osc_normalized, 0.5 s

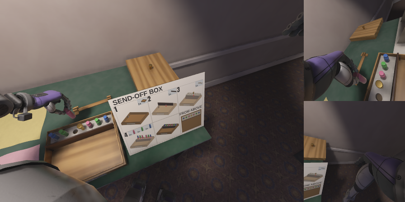R 447 -208 1255, 1 1 -100, 100 0 1, 96, tips 15 -12 123, 21 106 124, 4 106 125, -13 107 122. L 242 477 938, 0 0 -100, -100 -2 0, 10, tips 15 -34 124, 23 -60 125, 6 -57 125, -10 -43 56. Base. Head 18 55. Camera 107 23 1392, 54 18 -82, 31 -95 0

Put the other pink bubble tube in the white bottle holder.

[0.000, 0.000, 0.000, 0.000, 0.000, 0.000, -1.00, 0.000, 0.000, 0.000, 0.000, 0.000, 0.000, 0.000, 0.000, 0.000, 0.000, 0.000, 0.000, -0.285, -0.079, -0.098, 0.003, 0.006, 0.215, 1.00, 0.000, 0.000, 0.000, 0.000, 0.000, 0.000, 0.000, 0.000, 0.000, 0.000, 0.000, 0.000, 0.000, 0.000, 0.000, 0.000, 0.000]
